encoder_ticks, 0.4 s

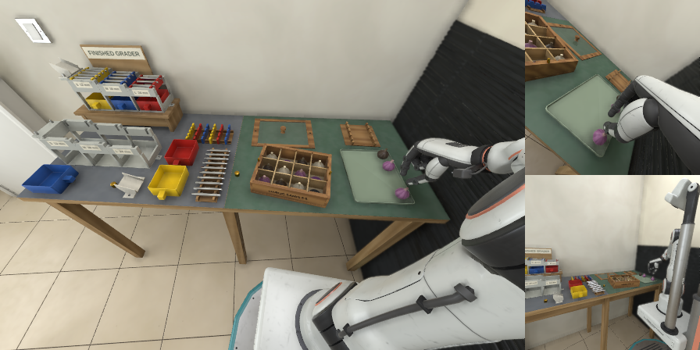R joints 47 2 113 31 65 -108, 501 -252 108, 9 4 -100, 95 30 10, 3, tips 21 49 176, 22 85 178, 9 62 105, -14 57 94, -31 55 84. Torso joints 373. Base. Camera 16 167 614, 63 10 -77, 16 -99 0
2585,2069,3338,2397,2786,822,3,21,49,176,22,85,178,9,62,105,-14,57,94,-31,55,84,373,0,0,2048

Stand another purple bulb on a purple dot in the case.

2626,2106,3317,2399,2773,805,3,21,49,176,22,84,178,9,62,106,-14,57,94,-30,56,84,373,0,0,2048
